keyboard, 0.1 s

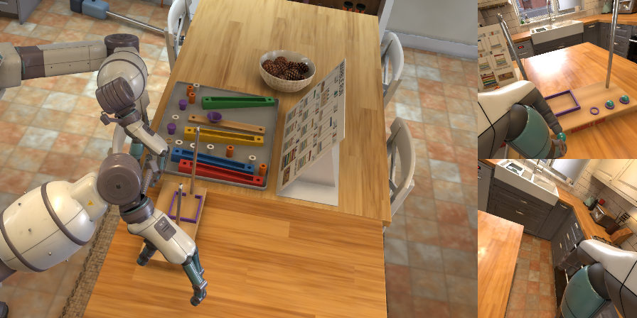R -12 1058 832, 0 100 0, 85 0 -52, 119, tips 21 -14 152, 30 130 154, 6 130 155. L -107 1260 1323, -4 94 -34, -99 -1 12, 3, tips 21 -41 153, 24 -73 155, 9 -55 83. Base. Camera 1345, 8 65 75, 99 -12 0

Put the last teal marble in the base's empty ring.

L> d3 f1 s20 k1 e1 x3
